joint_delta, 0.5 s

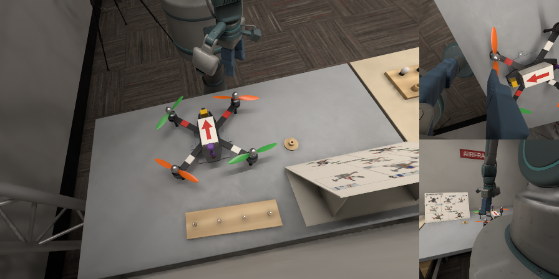R joints 14 30 132 -1 18 133, 414 -99 206, 1 -1 -100, 56 -83 1, 60. Torso joints 339. Base. Camera 846 -328 684, -45 10 -89, 45 89 -12

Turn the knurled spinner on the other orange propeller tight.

R500467516500521499500
